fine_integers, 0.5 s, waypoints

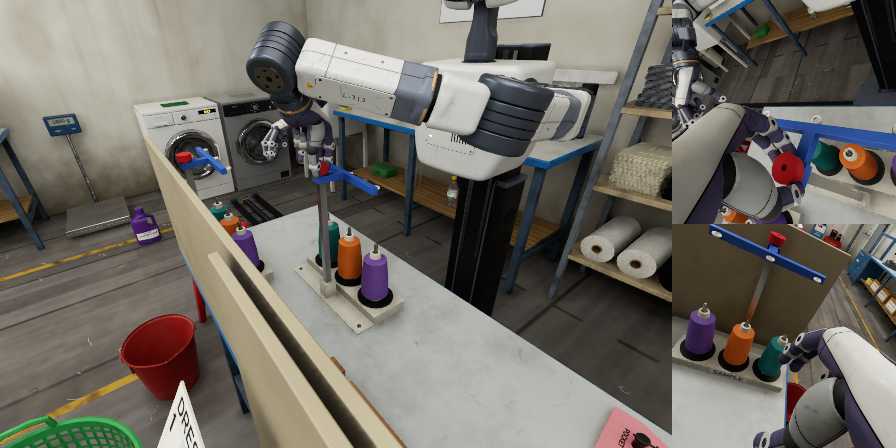R 460 -302 238, 25 22 -94, 96 -18 21, 73, tips 15 3 124, 24 91 126, 6 91 125, -10 40 66, -22 39 59. L 546 28 316, 0 -1 -100, 76 65 -1, 24, tips 16 -28 124, 24 -68 125, 6 -66 125, -10 -43 55, -22 -41 51. Camera 858 555 535, -48 -73 -49, -82 57 -4
45951,-30231,23766,-23579,-20058,-5257,7340,1491,255,12446,2401,9103,12556,612,9087,12514,-981,3978,6564,-2152,3924,5913,54559,2844,31647,13052,28569,-159,2414,1590,-2792,12404,2380,-6769,12485,624,-6643,12458,-1037,-4340,5547,-2191,-4148,5079

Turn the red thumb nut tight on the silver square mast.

45932,-30125,23834,-23578,-20060,-5263,7424,1508,244,12439,2393,9140,12540,609,9106,12515,-982,3982,6578,-2090,3901,5832,54558,3000,31678,13281,28487,31,947,1656,-4594,11886,2239,-5751,12206,607,-5838,12174,-1061,-4374,5523,-2146,-4143,5077
